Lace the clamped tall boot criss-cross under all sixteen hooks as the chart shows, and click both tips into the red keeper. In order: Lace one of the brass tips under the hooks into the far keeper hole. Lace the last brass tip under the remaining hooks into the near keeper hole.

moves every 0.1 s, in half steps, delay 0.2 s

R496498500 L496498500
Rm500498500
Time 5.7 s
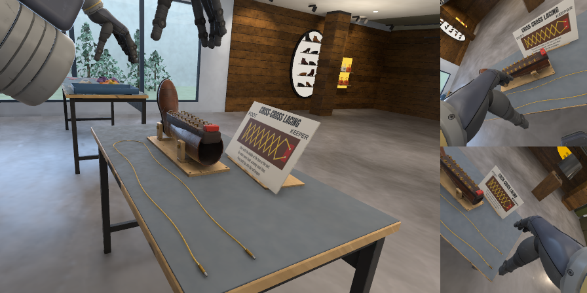C516 R484487384500600500570500571096t515488623i521606624m504606625r487607622l472604602e446498324 L422500468500600500430500429096t515512623i521394624m504394625r487393622l472396602e356487499

Ri498500500m500481499r500489501l500498501
Ri496500500m500456485r500458494l502476507
Ri495500500m502446462r502437467l506446496
Rm502461457r503452448l507440467
Ri498500500m502484471l505464455
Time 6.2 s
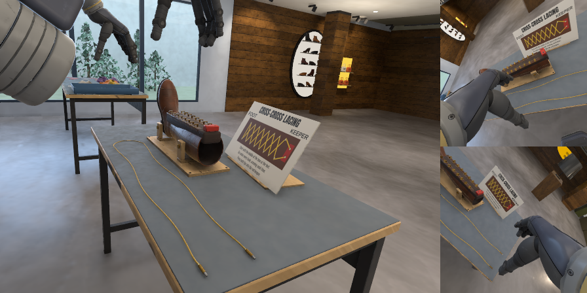C516 R484487384500600500570500571085t515488623i518605624m504570616r487574619l473587608e446498324 L422500468500600500430500429096t515512623i521394624m504394625r487393622l472396602e356487499

Rr501497481l501491466
Rm500499494r500500496l500501485
Rm500500495r500500498l500501496
Rr500501496l500501498 Lm500502500
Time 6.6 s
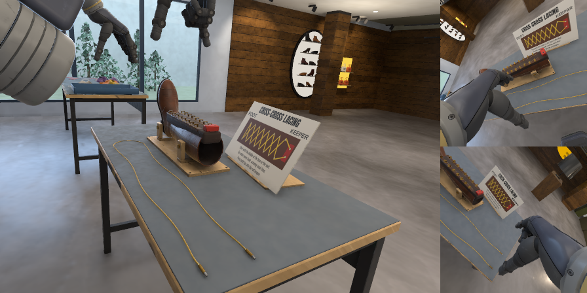C516 R484487384500600500570500571072t515488623i515605624m506543579r490539570l479538563e446498324 L422500468500600500430500429096t515512623i521394624m504394625r487393622l472396602e356487499

Li498500500m500519499r500511501l500502501
Rr500500498 Li496500500m500544485r500542494l502524507
Li495500500m502554462r502563467l506554496
Lm502539457r503549448l507560468
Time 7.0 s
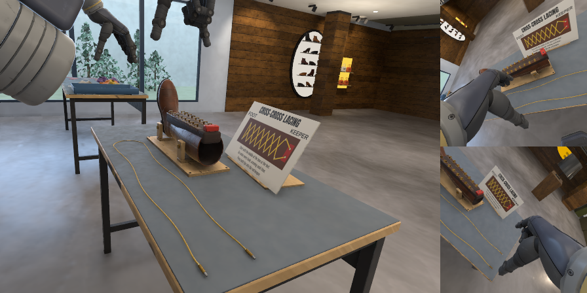C516 R484487384500600500570500571072t515488623i515606624m506543574r490540566l478539560e446498324 L422500468500600500430500429096t515512623i520394624m504408625r487402622l472398604e356487499

Li498500500m502516471l505536455
Ll501509466
Lm500501494r500500496l500499485
Lm500500495r500499495
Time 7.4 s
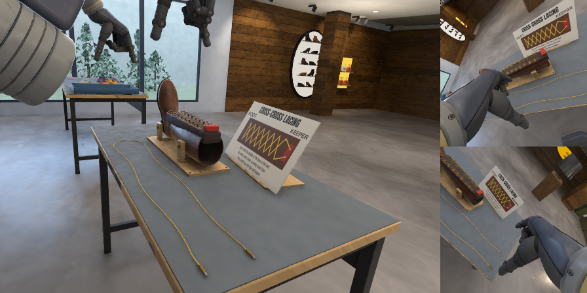C516 R484487384500600500570500571072t515488623i515606624m506543574r490540566l478539560e446498324 L422500468500600500430500429071t515512623i515395624m506456580r490461572l479463569e356487499

Ll500499497 B501499496
Lr500500498 B505495484
Lr500500499 B511490469
B515486454
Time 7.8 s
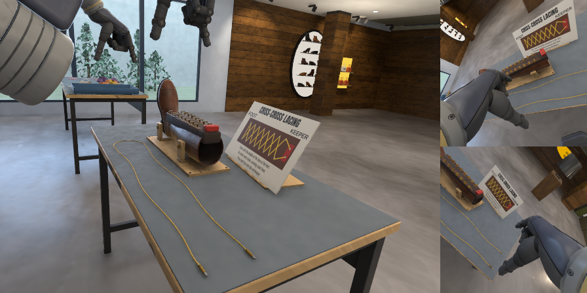C516 R484487382500600500571500571072t515488623i515606624m506543574r490540566l478539560e446498324 L423500468500600500429500429072t515512623i515394624m506457574r490460566l478461560e357487499

B518482443
B521479435
B523478431
B522478430
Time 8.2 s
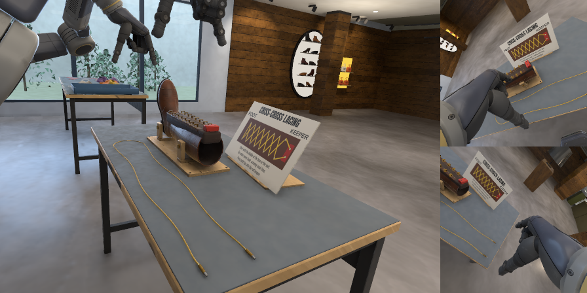C516 R491487361500600500581500559072t515488623i515606624m506543574r490540566l478539560e445498310 L443500454500600500419500441072t515512623i515394624m506457574r490460566l478460559e379487495

B521478432
L494498501 B519480439
B516484450
B512489463
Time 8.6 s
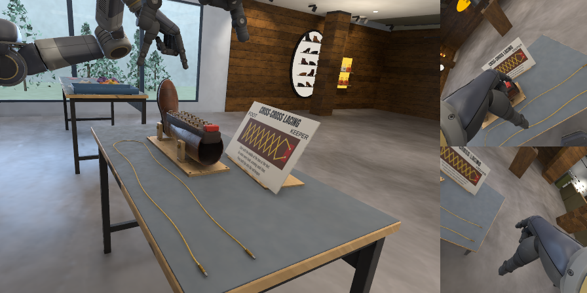C516 R495487328500600500591500541072t515488623i515606624m506543574r490540566l478539560e439498288 L468500429500600500409500459072t515512623i515394624m506457574r490460566l478460559e413487484

B508493477
hold
hold
hold
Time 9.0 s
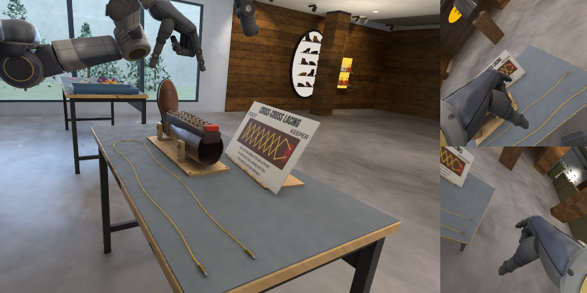C516 R494487313500600500595500532072t515488623i515606624m506543574r490540566l478539560e434498277 L477500416500600500405500468072t515512623i515394624m506457574r490460566l478460559e432487474

hold
hold
hold
hold
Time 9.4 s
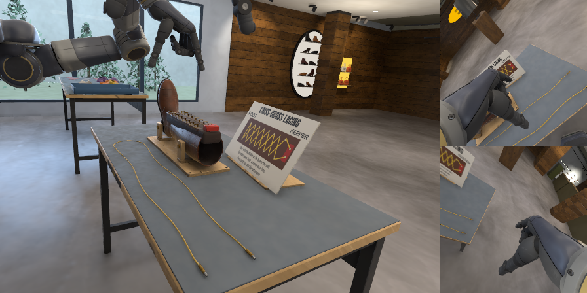C516 R494487313500600500595500532072t515488623i515606624m506543574r490540566l478539560e434498277 L477500417500600500405500468072t515512623i515394624m506457574r490460566l478460559e432487474

hold
R507528523500498500500t500502500i500499500e485504494 L499516510498502498500t500498500i500501500e492504519
R517560542500496500500t500510502i500491502e474508487 L502534516496502496500t500490502i500509502e484510538
R522572550502496500500t500513501i500488501e489522491 L504540520493502495500t500487501i500512501e484518540
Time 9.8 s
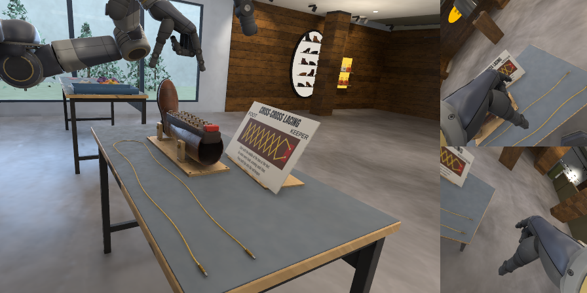C516 R495488314500600500595500532072t515488623i515605624m506543574r490540566l478539560e434498277 L477500417500600500405500468072t515512623i515395624m506457574r490460566l478460559e432487474

R522570550502496500500t500513499i500485496e510536499 L504540520491502495500t500487499i500515496e484520540
R522572550502496500500t500511493i500488491e521542504 L504540518494502497500t500489493i500512491e480514540
R521572548502496500500t500512486i501487483e521542506 L504540518494502497500t500488486i501513483e482518536
R521570548502494500500t501510485i501489487e521540508 L502540518493502495500t501490485i501511487
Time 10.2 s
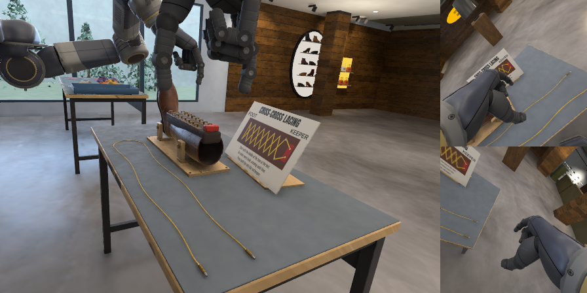C516 R500503324499600501594501535047t515503624i515588623m506543574r490540566l478539560e432502275 L479509421503600495405502470047t515497624i515412623m506457574r490460566l478460559e428490482

R522568550502494500500t501511489i501490493e521540510 L502540520493502495500t501489489i501509493e492524517
R522570550502496500500t501512495i501490499e523540512 L504538520494504497500t500496498i500502499e487536530
R522570550502496500500e528552517 L504538520493504495500t500489496i501509496m500500498r500499498l501500498
R520570550502496500500t501509500i501495500 L502542520493502495500t500497499i500502500m500500501r500499500l501500500
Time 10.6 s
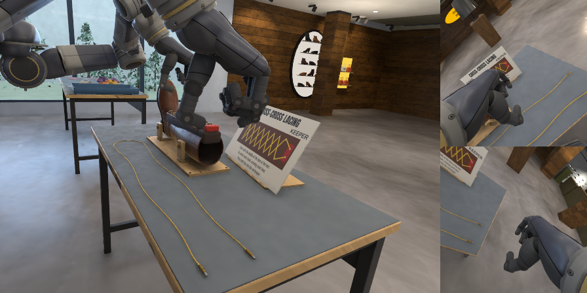C516 R505519335499600502592501539025t516518607i517573608m506543574r490540566l478539560e436511277 L480518424506599491404503471026t516482608i517426608m506457574r490460566l478460559e425495489

R521568548502496500500t500501500i500498499 L502540518494502497500t500493497i501507498m500500499r500500499
R521570548502496500500t500504497i501491495m500500498r500500498l501500498 L504538518494502497500t500502500i499497501m500500501r500500501
R521570548502494500500t500500499i500498500m500500501r500500499l501500500 L504540518493502495500
R521570548t501502500m500500501r500500501e518534522 L504540520493502495500r500500501
